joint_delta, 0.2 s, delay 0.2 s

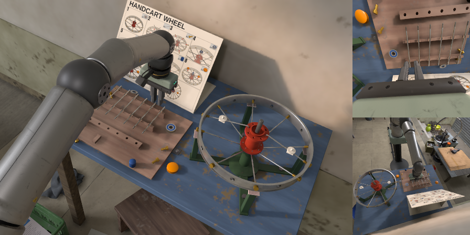R joints -4 65 0 51 0 64 4, 739 44 92, 0 0 -100, 1 100 0, 14. Torso joints 550. Camera 37 -334 916, 61 26 -75, 48 -87 9

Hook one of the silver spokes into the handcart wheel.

R501502500509500488499500
